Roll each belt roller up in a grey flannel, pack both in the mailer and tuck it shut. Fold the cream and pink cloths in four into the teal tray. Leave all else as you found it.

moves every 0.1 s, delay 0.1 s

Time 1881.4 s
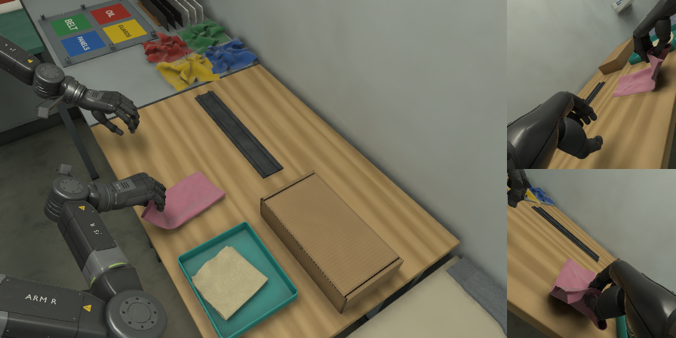C549 R440691391523596517576471559000t514542623i519556626m505555624r488550622l473552609e454653301 L411687448541591495409541510028t515475624i521432626m504431625r487431622l472429609e305616474

R508492506496499506500i501481492r500499500l500499500
R509493507495499507500e507487506
R510493507495499507500
R511493507495499506500
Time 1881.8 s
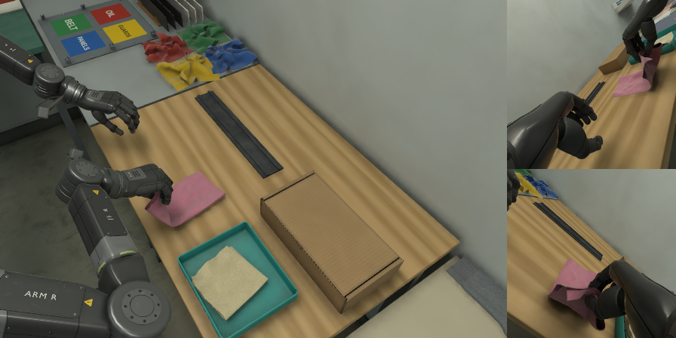C549 R443689394514599511577483561000t514542623i519556626m505555624r488550622l473551609e456648304 L411687448541591495409541510028t515475624i521432626m504431625r487431622l472429609e305616474

R510494507495499507500
R509494507495500507500
R508495506495500506500
R507496505497499504500
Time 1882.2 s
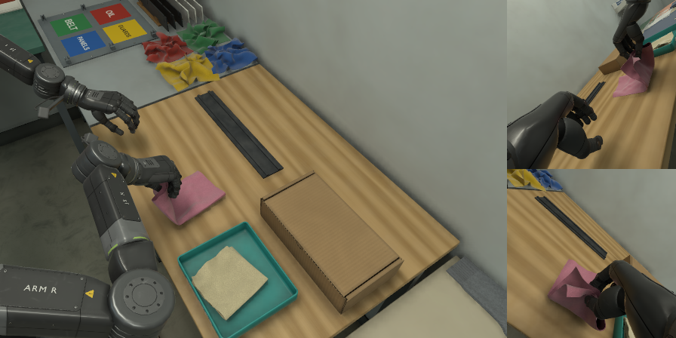C549 R447687397504600503578495563000t514542623i519556626m505555624r488549622l473551609e457645307 L412687448541591495409541510028t515475624i521432626m504431625r487431622l472429609e305616474

R505497503498499503500
R502497501499500502500
R501498500
R500499499
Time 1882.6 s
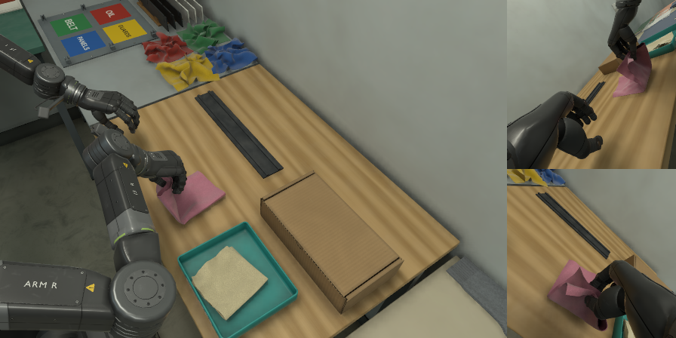C549 R448686399500600500577500563000t514542623i519556626m505555624r488549622l473551609e458644308 L412687448541591495409541510028t515475624i521432626m504431625r487431622l472429609e305616474

hold
hold
hold
hold
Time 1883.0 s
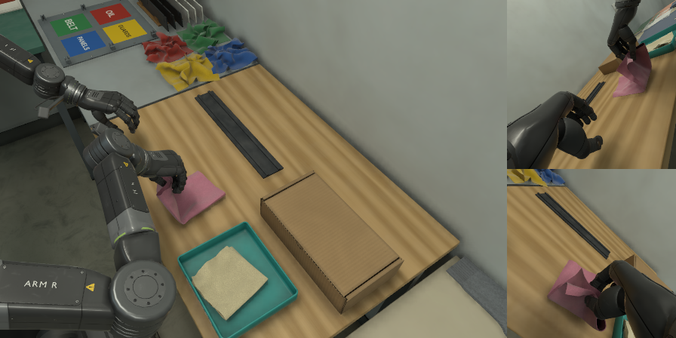C549 R448686399500600500577500563000t514542623i519556626m505555624r488549622l473551609e458644308 L411687448541591495409541510028t515475624i521432626m504431625r487431622l472429609e305616474

R499499498
hold
R500500498
hold
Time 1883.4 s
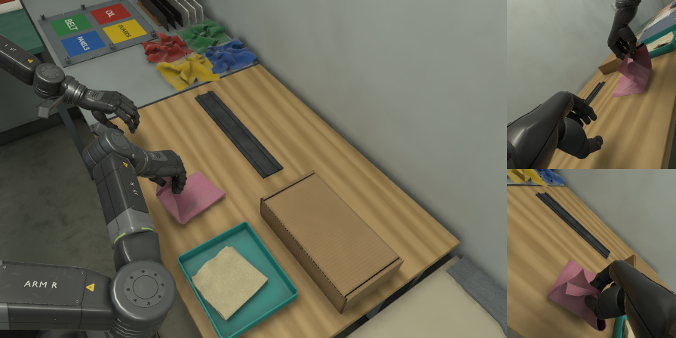C549 R448686399500600500577500563000t514542623i519556626m505555624r488549622l473551609e458644308 L411687448541591495409541510028t515475624i521432626m504431625r487431622l472429609e305616474

R500499498
hold
hold
R502499501499500501500
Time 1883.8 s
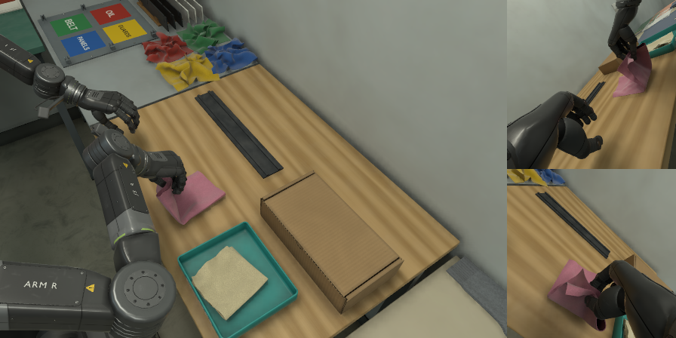C549 R448686398500600500577500563000t514542623i519556626m505555624r488549622l473551609e458644308 L411687448541591495409541510028t515475624i521432626m504431625r487431622l472429609e305616474

R505500503498499503500
R507500505497499504500
R509501506496500504500
R510501507496500505500
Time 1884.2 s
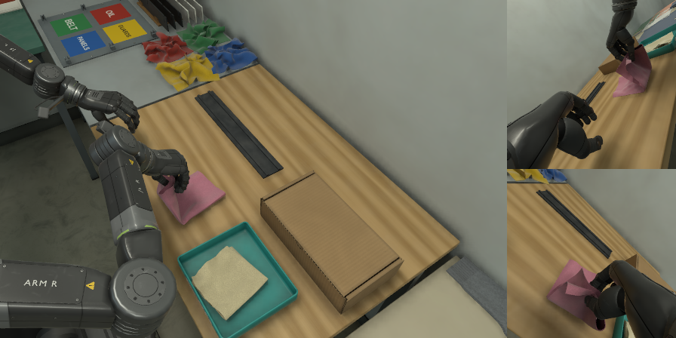C549 R450686400496600496577506564000t514542623i519556626m505555624r488549622l473551609e458643311 L411687448541591495409541510028t515475624i521432626m504431625r487431622l472429609e305616474

R511501508496499505500
R510501508496499505500e501493511
R510502507496500505500
R509503506496500505500
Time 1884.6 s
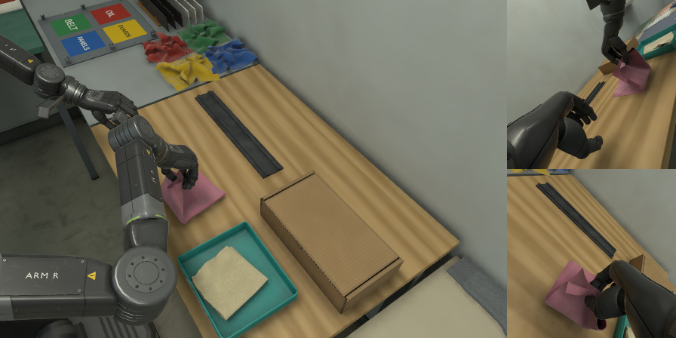C549 R454687404488599490576515564000t514542623i519556626m505555624r488549622l473551609e458641315 L412687448541591495409541510028t515475624i521432626m504431625r487431622l472429609e305616474

R509504506496500505500
R509504507496500505500
R509505507496500504500
R508506506497500504500
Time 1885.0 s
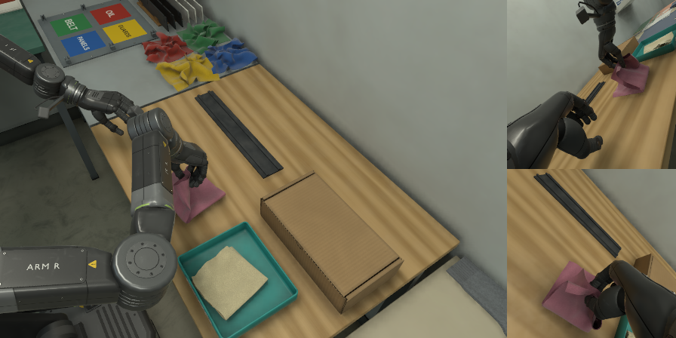C549 R458690407481597483574525562000t514542623i519556626m505555624r488549622l473551609e457640321 L412687448541591495409541510028t515475624i521432626m504431625r487431622l472429609e305616474

R507506505497500504500
R505504503498500504500
R504503502498500502500
R502501500499500501500
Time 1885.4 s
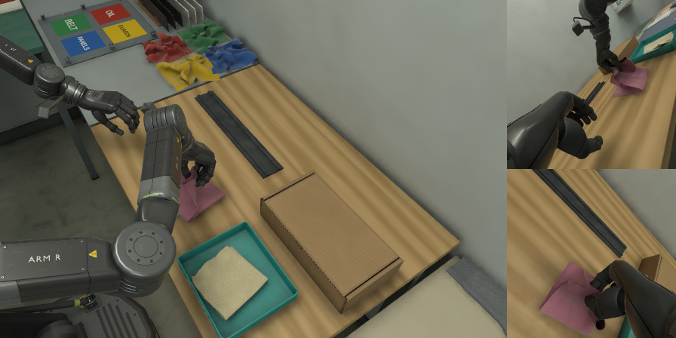C549 R461692409475595480572532561000t514542623i519556626m505555624r488549622l473551609e456640324 L412687448541591495409541510028t515475624i521432626m504431625r487431622l472429609e305616474

R500500500
R500499499
hold
hold
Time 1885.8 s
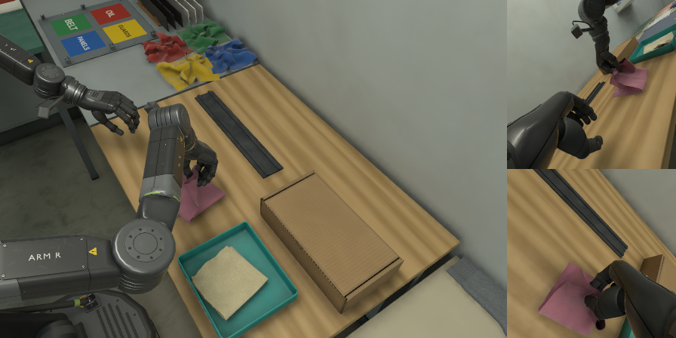C549 R461692410475594479572533561000t514542623i519556626m505555624r488549622l473551609e456640325 L412687448541591495409541511028t515475624i521432626m504431625r487431622l472429609e305616474

hold
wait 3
R502501500498500502500
R503504502497500504500
R505506503495500506500
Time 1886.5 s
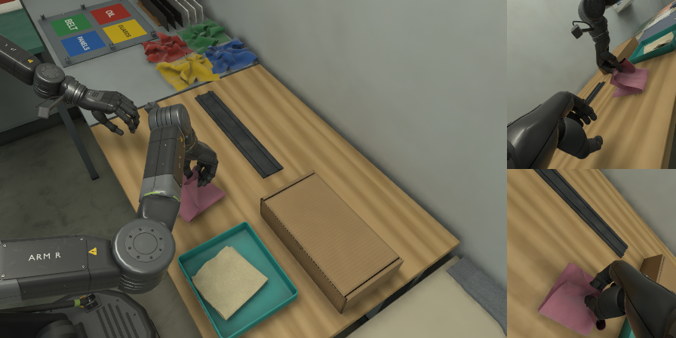C549 R462693410473594477571535560000t514542623i519556626m505554624r488549622l473551609e455640327 L411687448541591495409541510028t515475624i521432626m504431625r487431622l472429609e305616474

R505508504494500507500
R506508504494500507500t504526487
R505508504494500507500
R505507503494500507500
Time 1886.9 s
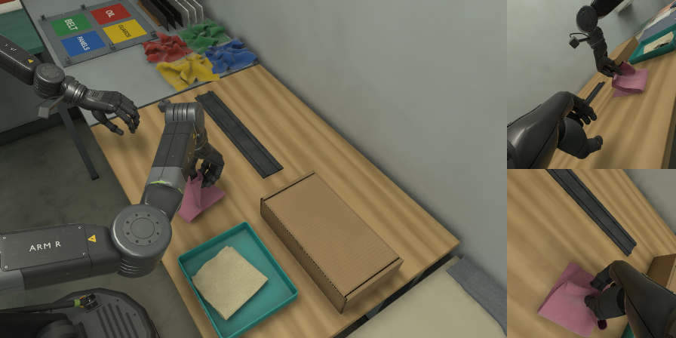C549 R463697411464588469567547557000t514542623i519556626m505555624r488549622l473551609e452639335 L412687448541591495409541510028t515475624i521432626m504431625r487431622l472429609e305616474

R504506502494500507500
R504506502495500506500
R503506502495500506500
R502505501495500506500
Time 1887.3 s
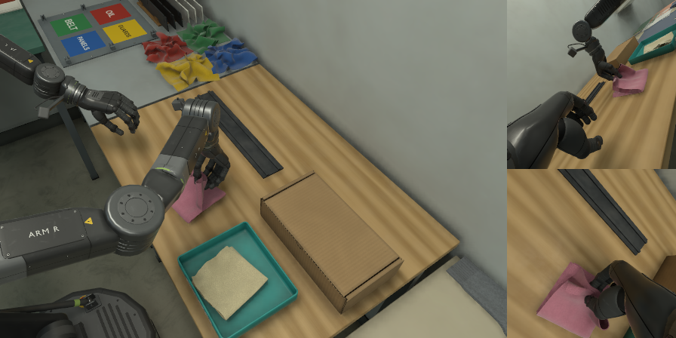C549 R465700413455581462562559552000t514542623i519556626m505555624r488549622l473551609e447638344 L412687448541591495409541510028t515475624i521432626m504431625r487431622l472429609e305616474

R501503500496500504500
hold
R500499499
hold
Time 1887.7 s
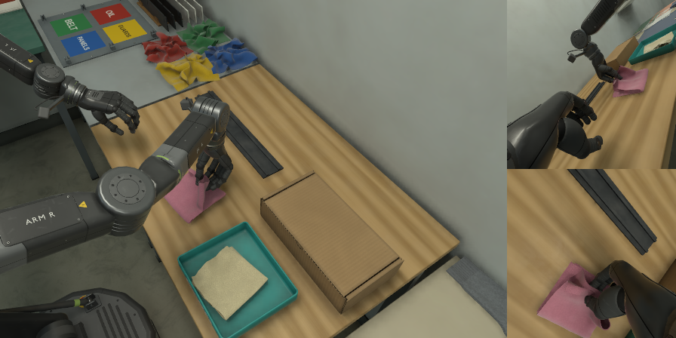C549 R465701413451577458559564549000t514542623i519556626m505555624r488549622l473551609e444637349 L411687448541591495409541510028t515475624i521432626m504431625r487431622l472429609e305616474

hold
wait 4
R499498499
hold
hold
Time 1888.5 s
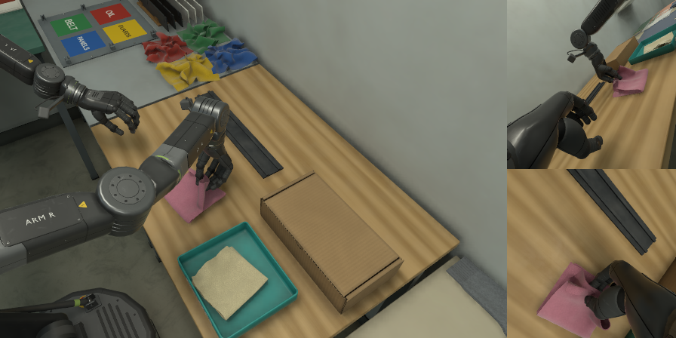C549 R465701413452577458559564549000t514542623i519556626m505555624r488549622l473551609e444637349 L412687448541591495409541510028t515475624i521432626m504431625r487431622l472429609e305616474

hold
R500499499t504523489i501483493m500494497r500501500l500501500
Rt502512495i501491496m500498499r500504500l499504500
Rt501496501i501501499m500504501r500507500l499509500
R501498499t500493502i499502500r500507500l500507500
R501498500501500500500t500486502i500508500m500509501r500507499l500509500
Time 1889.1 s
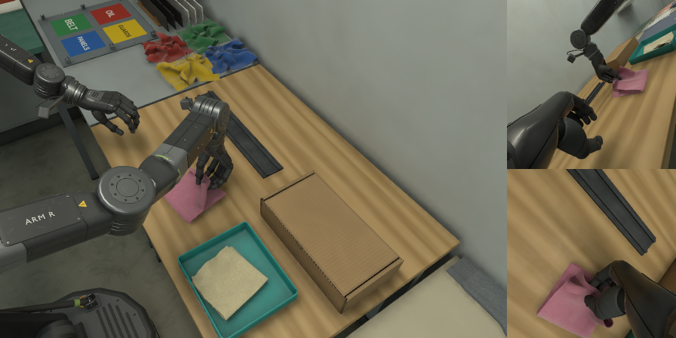C549 R465701413452577458559564549000t515542623i521557625m504557625r488554622l472557609e444636349 L412687448541591495409541510028t515475624i521432626m504431625r487431622l472429609e305616474

R501498500t500492501i500504500m500503500r500505500l500504500
R501499500t500492500i500507500m500506500r500509500l500507500
R501498500501500500500t500498500i500502500m500501500r500505500l500503500e500495502
R502498501t500496500i500505500m500505500r500506500l500506500e501493501
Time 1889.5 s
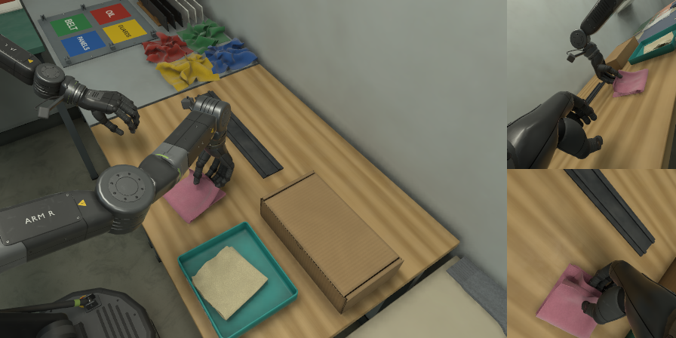C549 R466701414451577459559563550018t515530624i521563625m504563625r488563621l472565609e444635350 L412687448541591495409541510028t515475624i521432626m504431625r487431622l472429609e305616474

R504498501502501498500t500498500i500502500m500502500r500502500l500503500e502496501
R504497502502500497500t500497500i500503500m500503500r500503500l500503500e500497501
R505495503503500497500i500502500m500502500r500502500l500502500
R506496504503500496500t500498500
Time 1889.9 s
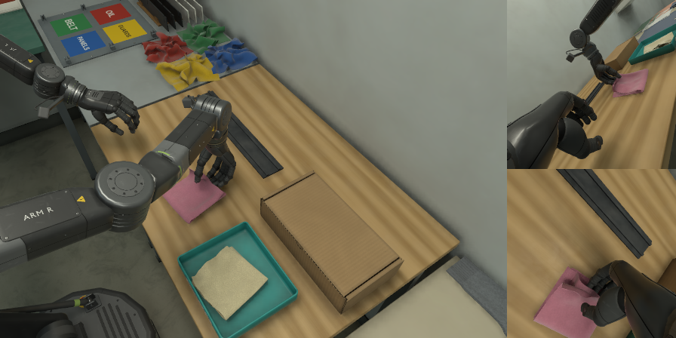C549 R468700415454580461561561551024t515527624i521566625m504567625r488567621l472569609e445634350 L412687448541591495409541510028t515475624i521432626m504431625r487431622l472429609e305616474

R505495504504500496500t500498500i500501500r500502500l500502500
R504495503504500495500i500501500r500501500
R504494502505500495500t500498500i500501500m500501500r500501500
R503492501505500494500t500499500i500501500r500501500
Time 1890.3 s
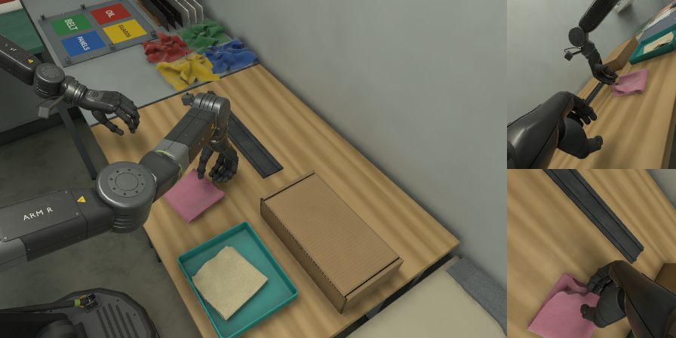C549 R470699418459584466564554554027t515525624i521568625m504568625r488569621l472571609e447634347 L412687448541591495409541510028t515475624i521432626m504431625r487431622l472429609e305616474

R502489499506500493500t500498500i500502500m500502500l500501500
R500486499507500492500t500499500i500501500r500501500
R500484499508500491500t500498500i500502500m500502500r500502500l500502500
R500482499508500490500i500501500r500501500
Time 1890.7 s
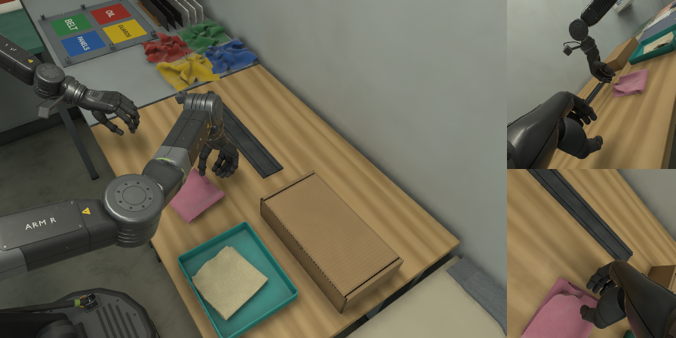C549 R471694419468591474569541559031t515524624i521570625m504570625r488570621l473572609e452633338 L412687448541591495409541511028t515475624i521432626m504431625r487431622l472429609e305616474

R499483498508500491500i500501500r500502500l500502500
R499486499507500493500i500501500m500501500r500501500
R499489499505500495500
hold
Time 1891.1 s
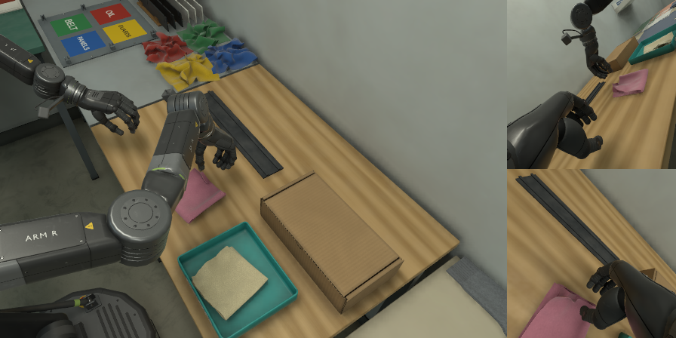C549 R472688419480597483574526562033t515523624i521571625m504571625r488572621l473574609e456633332 L412687448541591495409541511028t515475624i521432626m504431625r487431622l472429609e305616474

R500497499
hold
hold
hold
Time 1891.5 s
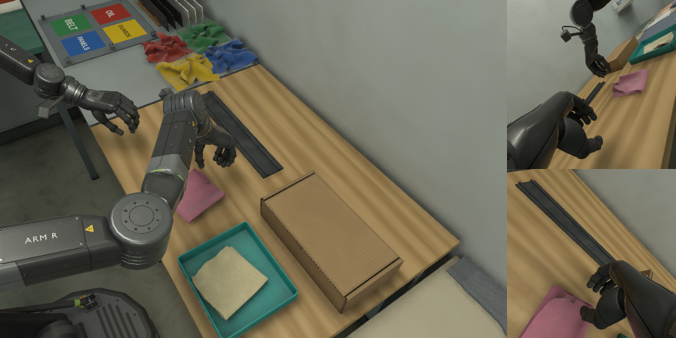C549 R472688419481597484574525563034t515523624i521571625m504571625r488572621l473574609e456632332 L412687448541591495409541510028t515475624i521432626m504431625r487431622l472429609e305616474

R497502494502500497500t500498500i500501500m500501500r500501500l500501500
R493505490504500495500t500497500i500503500m500503500r500503500l500503500
R489509486506500493500e506507478
R487511485507499492500t500497500e506507477
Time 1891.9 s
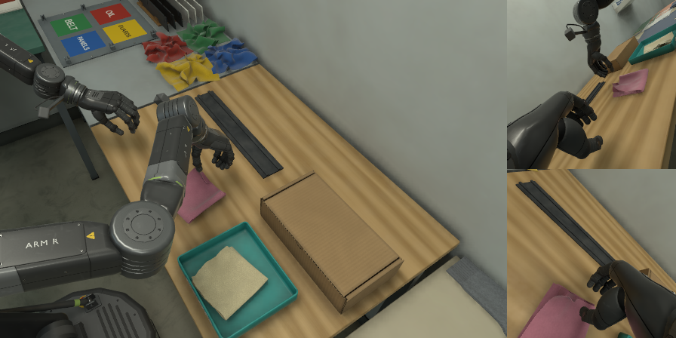C549 R470690416487599489575517564038t515521624i521574625m504574625r488574622l473576609e457634326 L412687448541591495409541510028t515475624i521432626m504431625r487431622l472429609e305616474

R487511486506499493500i500502500m500502500r500502500l500502500
R489511488505499494500i500501500r500501500
R491511491505499495500
R493511493504499496500
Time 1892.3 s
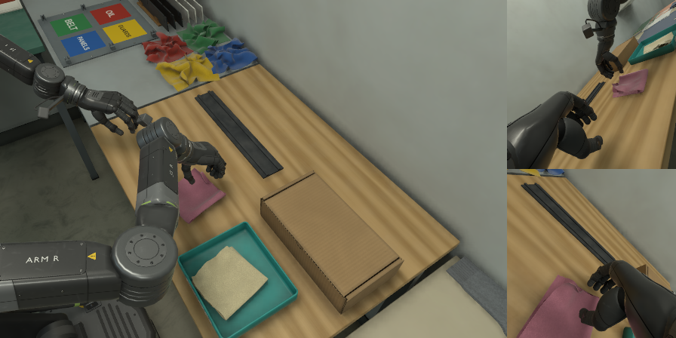C549 R465695412497600497575504566042t514519624i521575625m504576625r488576622l473578609e458638318 L412687448541591495409541511028t515475624i521432626m504431625r487431622l472429609e305616474

R494511493503499496500
R494510494503499497500
R495510495503500497500
R496509496502500498500
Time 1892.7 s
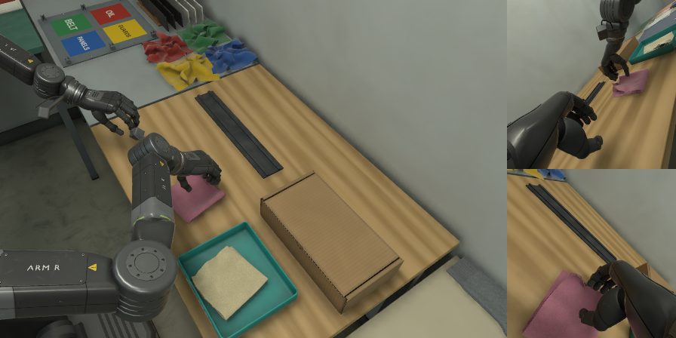C549 R463700410502600502575497566042t514519624i521575625m504576625r488576622l473578609e458642315 L412687448541591495409541510028t515475624i521432626m504431625r487431622l472429609e305616474

R496508496502499498500
R498505497
hold
hold
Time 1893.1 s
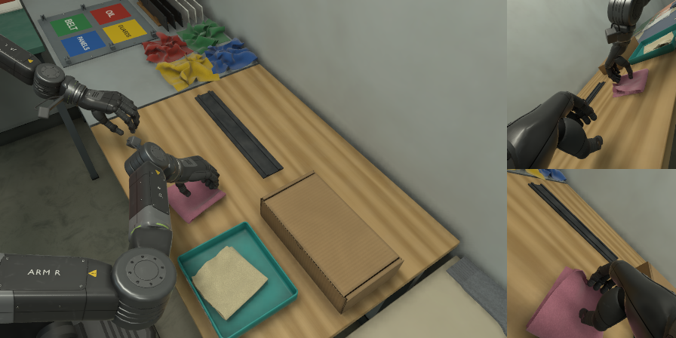C549 R463702410504600504574495567042t514519624i521575625m504576625r488576622l473578609e457644313 L412687448541591495409541510028t515475624i521432626m504431625r487431622l472429609e305616474

hold
R499500499
R499502499
R499503498
R500503498
R500503498
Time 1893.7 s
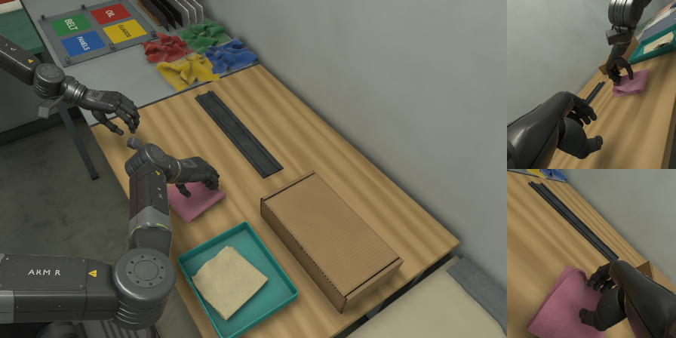C549 R462703410504600504574495567042t514519624i521575625m504576625r488576622l473578609e457645313 L412687448541591495409541510028t515475624i521432626m504431625r487431622l472429609e305616474

R500503499
R499503499
R499503499
R500503499
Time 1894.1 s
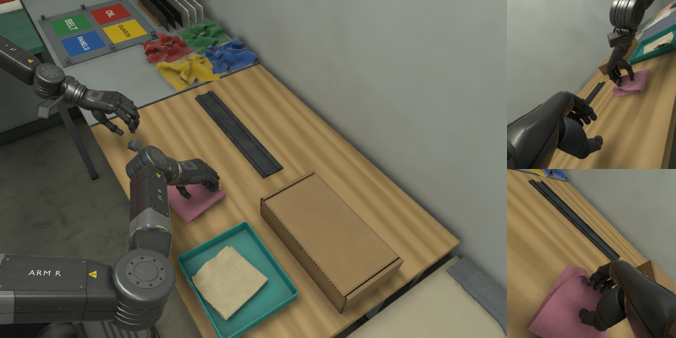C549 R462705410503600503574495567042t514519624i521575625m504576625r488576622l473578609e456646314 L412687448541591495409541511028t515475624i521432626m504431625r487431622l472429609e305616474

R500503499
R500503498
R500503498
Rt501499500
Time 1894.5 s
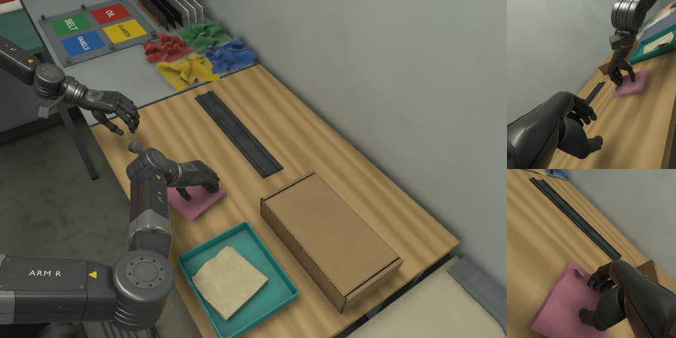C549 R462707410504600504574495567041t514519624i521575625m504576625r488576622l473578609e456646314 L412687448541591495409541510028t515475624i521432626m504431625r487431622l472429609e305616474

R500499499
hold
hold
Rt500499501
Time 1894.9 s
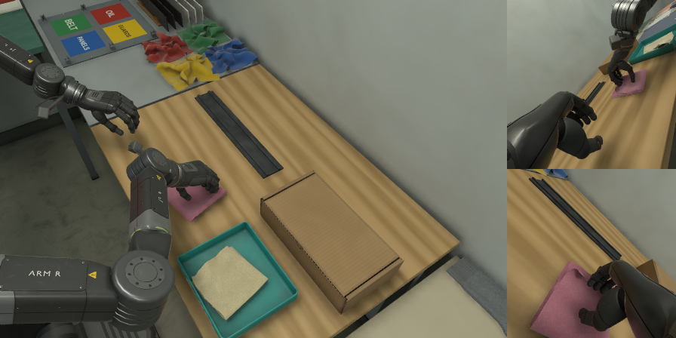C549 R462707410504600503574495567042t515519624i521575625m504576625r488576622l473578609e456646314 L412687448541591495409541510028t515475624i521432626m504431625r487431622l472429609e305616474

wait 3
Rt501499500
R500500498500500500500
R500501498499500501500
R500501499498500502500
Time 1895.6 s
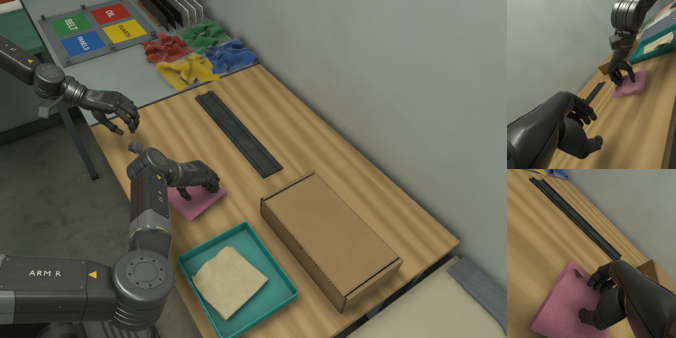C549 R462707410503600503574496567041t515519625i521575625m504576625r488576622l473578609e456646314 L411687448541591495409541510028t515475624i521432626m504431625r487431622l472429609e305616474

R500501499
R499501498499500501500t500498500
R497500496
R495500495500501500500t500497500
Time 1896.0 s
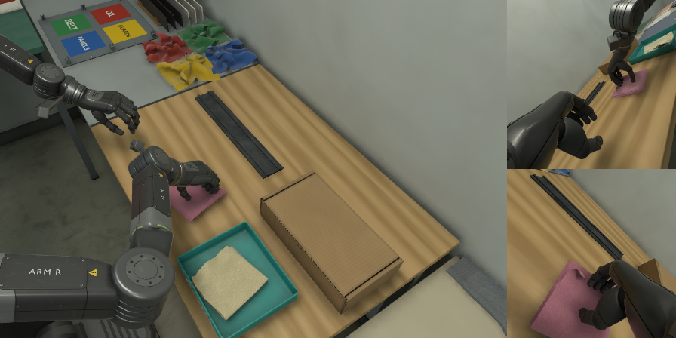C549 R462707409501600501574499567041t515519624i521575625m504576625r488576622l473578609e456646314 L411687448541591495409541510028t515475624i521432626m504431625r487431622l472429609e305616474

R494500493
R493500493500502500500
R492500492
R492501493i500501500
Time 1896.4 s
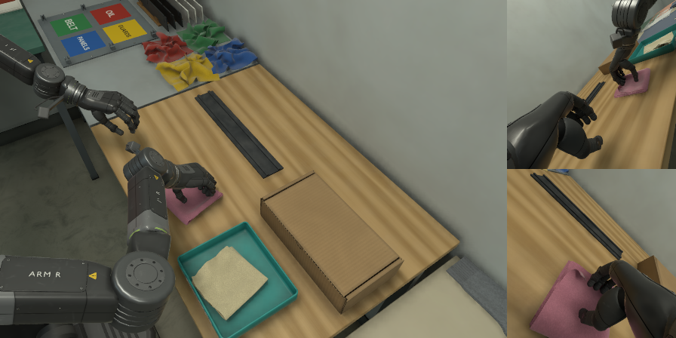C549 R459707407501600501575499566042t515518624i521575625m504576625r488576622l473578609e456647313 L412687448541591495409541510028t515475624i521432626m504431625r487431622l472429609e305616474

R492501493500501499500
R491501492
R491501492500501500500
R492501492t500497500
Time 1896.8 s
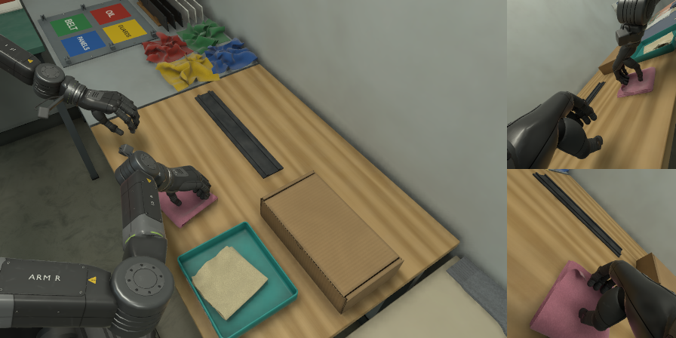C549 R456707405502600501576498565042t515519624i521575625m504576625r488576622l473578609e456648311 L411687448541591495409541511028t515475624i521432626m504431625r487431622l472429609e305616474

R492501491500502500500
R491501491
R490501491500501500500
R490501491500501500500i500501501m500499500
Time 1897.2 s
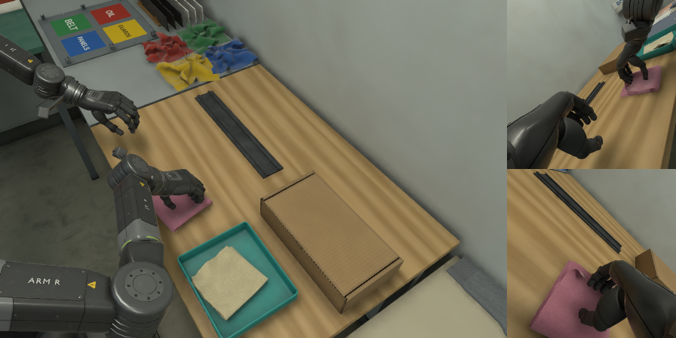C549 R452707402501600501577498563042t515519624i521575625m504576625r488576622l473578609e455649309 L411687448541591495409541510028t515475624i521432626m504431625r487431622l472429609e305616474

R491501492500501500500
R491501492500502500500
R491501491t500497501
R491501491500501500500
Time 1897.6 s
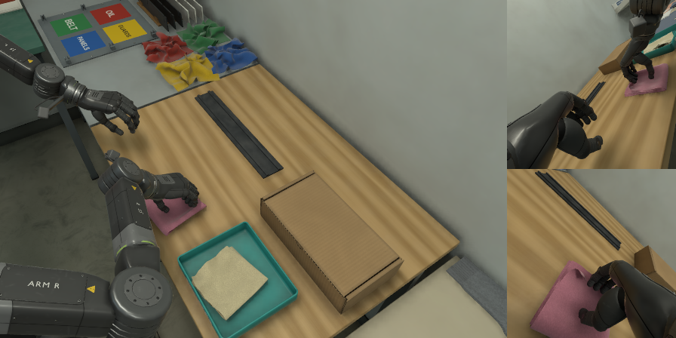C549 R449707399502600501579498562041t515519624i521575626m504575625r488576622l473578609e455650308 L411687448541591495409541510028t515475624i521432626m504431625r487431622l472429609e305616474

R491501491500501500500i500502500
R491501491500501500500
R491501491500501500500i500502499
R491501492500502500500t500496500m500501500
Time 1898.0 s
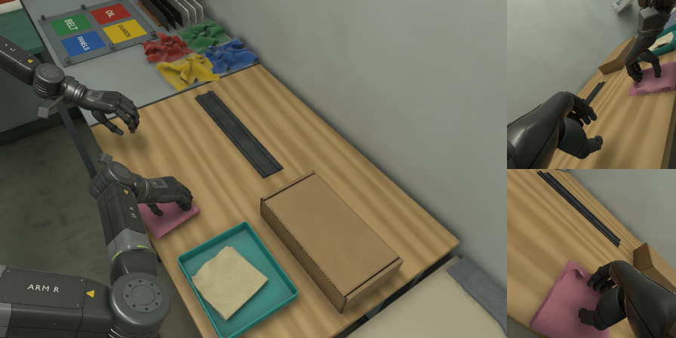C549 R445707396502600501580498561041t515519625i521575626m504575625r488576622l473578609e454651306 L411687448541591495409541511028t515475624i521432626m504431625r487431622l472429609e305616474

R491501492
R491501492
R492501492500501500500
R492501492
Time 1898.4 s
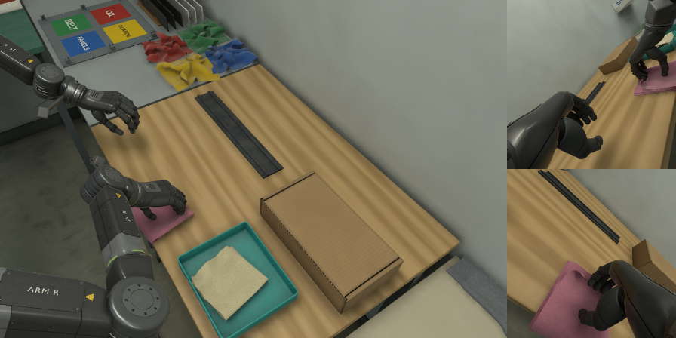C549 R442707393501600501581498559043t515518624i521576625m504575625r488576622l473578609e454653305 L411687448541591495409541510028t515475624i521432626m504431625r487431622l472429609e305616474

R493501493500501500500
R493501493500501500500
R493501493i500500501
R494501494500501500500
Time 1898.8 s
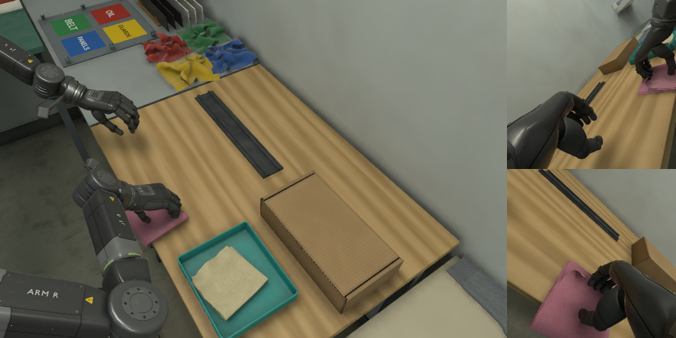C549 R439707391501600501581498558043t515518624i521576625m504575625r488576622l473578609e453654304 L411687448541591495409541510028t515475624i521432626m504431625r487431622l472429609e305616474

R495501495
hold
hold
Rt499498501
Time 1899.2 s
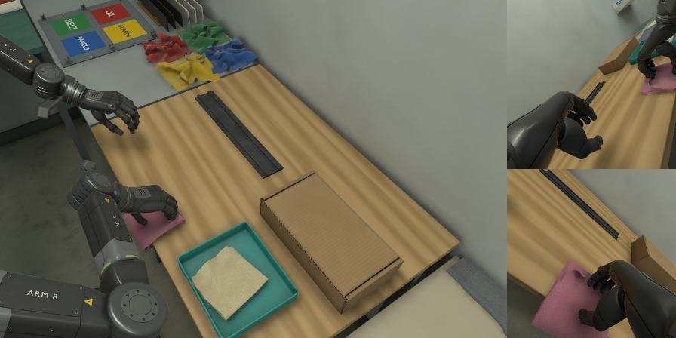C549 R437707390501600501582498558042t515518625i521575626m504575625r488576622l473578609e453654304 L411687448541591495409541510028t515475624i521432626m504431625r487431622l472429609e305616474

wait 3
R501495499t500497500
R501491499501500499500i501500499
R502486499501500498500t500499499
R501484499501500498500t500502499i500500499
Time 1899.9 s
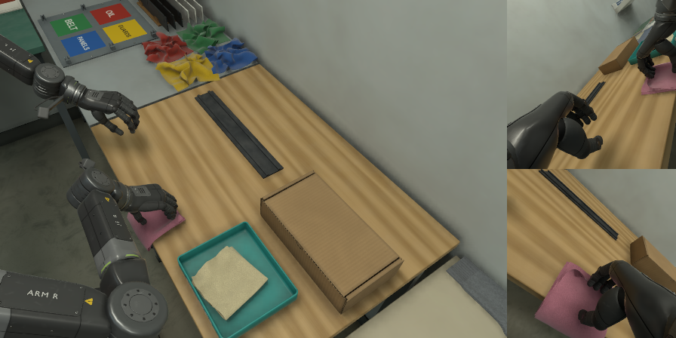C549 R438705390502600501582498558045t515516625i521575625m504576625r488576622l473578609e453654304 L411687448541591495409541511028t515475624i521432626m504431625r487431622l472429609e305616474

R501484499502501497500i499500500
R500487499502500497500t500501500i499501501m500501500r500501500l500501500
R499491498503500496500
R497495497504500496500t500498500i500502500m500502500r500502500l500502500
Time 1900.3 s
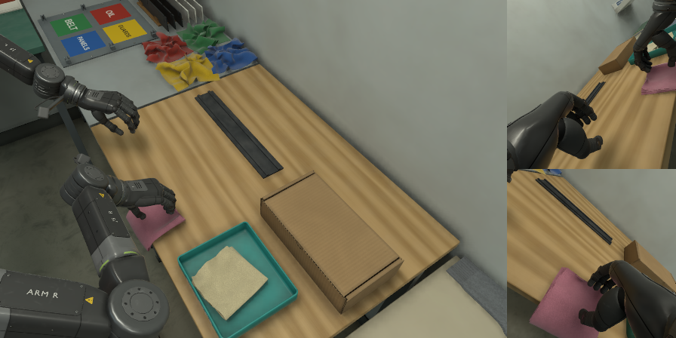C549 R438699390506600504582493557044t515518624i521576625m504576625r488576622l473579609e454653304 L411687448541591495409541511028t515475624i521432626m504431625r487431622l472429609e305616474

R494498495504500494500r500502500
R493498494505500493500t500497500i500502500m500502500r500503500l500502500
R490498493506500492500e497505499
R489498492506500491500t500498500i500502500m500502500r500503500l500502500
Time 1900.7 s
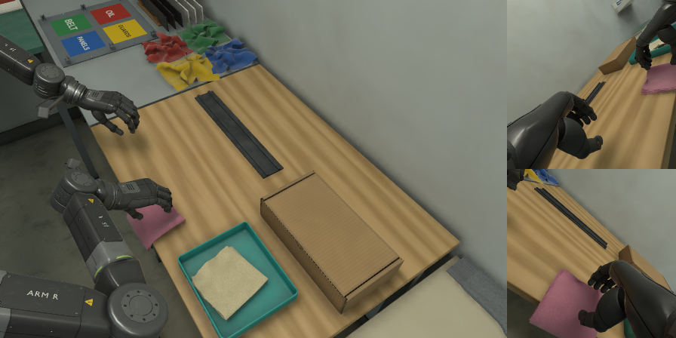C549 R436698389515598510581482556048t515515624i521578625m504578625r487579622l473581610e453655303 L411687448541591495409541510028t515475624i521432626m504431625r487431622l472429609e305616474

R489498492506500491500
R489499492506500491500t500498500i500502500m500502500r500502500l500502500
R489500492506500491500i500502500m500502500l500502500
R490500493506500492500t500498500i500502500m500502500r500502500l500502500
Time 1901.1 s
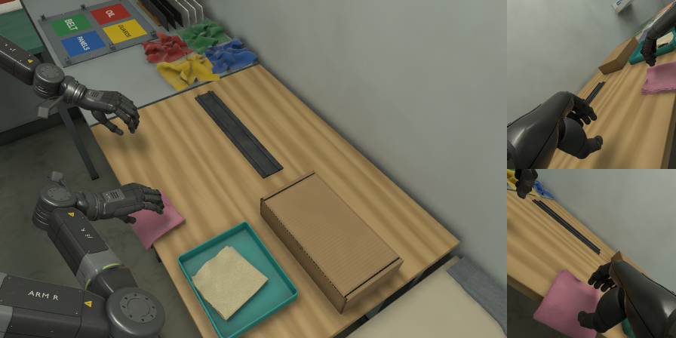C549 R432697386528594519577466554052t515514624i521580625m504580625r487581621l473583610e450658303 L411687448541591495409541510028t515475624i521432626m504431625r487431622l472429609e305616474

R491501493506500492500
R492503494506500492500t500498500i500502500m500502500l500501500
R492505494505499493500r500501500e495506501
R493507494505499493500t501498500i500502500r500501500l500502500
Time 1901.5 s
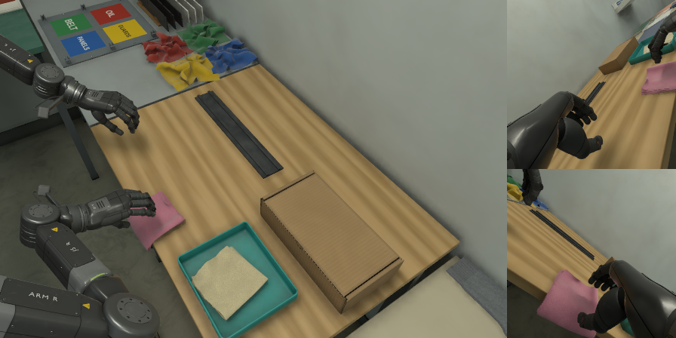C549 R428698384538588527572453551056t514512624i521582625m504582625r487583621l473585610e448662302 L411687448541591495409541510028t515475624i521432626m504431625r487431622l472429609e305616474

R493508494505499493500m500501500r500501500l500501500
R493509494505500493500t500498500m500501500r500502500l500501500e489513494
R495509495505500494500i500501500e488514492
R495510495504499494500t500499500m500501500r500501500e489513491
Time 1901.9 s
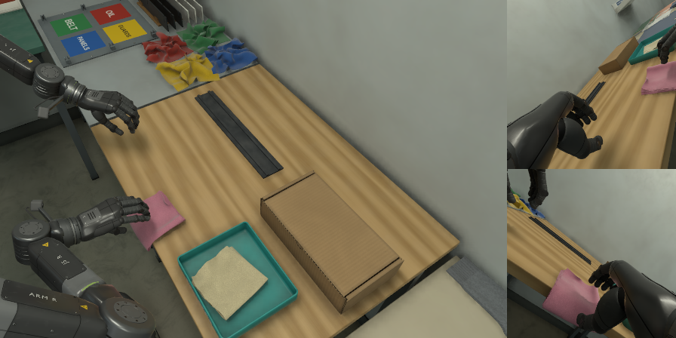C549 R426701382547582533567443548059t515510624i521584625m504584625r487584621l473586609e444666301 L411687448541591495409541510028t515475624i521432626m504431625r487431622l472429609e305616474

R497510496504499495500e490511493
R498511498504500495500e489510494
R499511499504500495500e489510494
R498512499503500496500e489510494
